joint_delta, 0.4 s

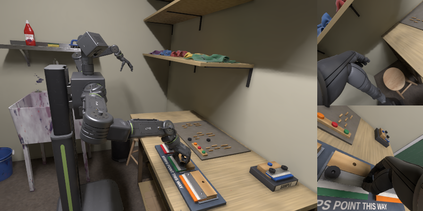R joints 105 99 -120 114 50 -52 58, 426 -499 58, 1 0 -100, 89 -46 1, 9, tips 15 24 104, 13 55 105, 5 38 58, -8 35 52, -18 34 47. L joints 38 119 -15 109 115 -69 10, 379 448 372, 0 0 -100, -100 0 0, 81, tips 13 10 103, 18 -89 104, 3 -90 105, -11 -90 102, -24 -88 86. Torso joints 666. Base. Camera 27 -1065 559, 39 87 -31, 92 -40 6

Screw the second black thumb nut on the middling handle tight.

R500500500500500499500504t486498500i510502500m500500500r500500500l500500500 B500500500
